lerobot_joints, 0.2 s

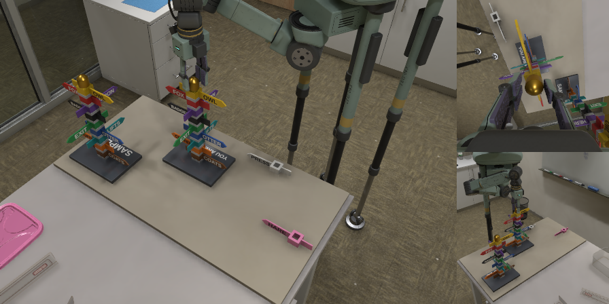R joints 44 112 -62 98 118 -112 -39, 649 80 1094, 0 0 -100, 97 25 0, 41. Torso joints 619. Base. Camera 969 994 1802, -29 -63 -72, -91 42 0
{"j1.pos": 43.8, "j2.pos": 111.8, "j3.pos": -61.9, "j4.pos": 98.1, "j5.pos": 117.7, "j6.pos": -112.3, "j7.pos": -38.8, "grip.pos": 34, "t1.pos": 619.5, "forward.pos": 0.0, "left.pos": 0.0, "turn_left.pos": 0.0}

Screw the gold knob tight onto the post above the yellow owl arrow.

{"j1.pos": 43.5, "j2.pos": 111.4, "j3.pos": -61.5, "j4.pos": 98.1, "j5.pos": 117.4, "j6.pos": -112.8, "j7.pos": -70.0, "grip.pos": 34, "t1.pos": 619.5, "forward.pos": -0.1, "left.pos": 0.2, "turn_left.pos": 0.0}
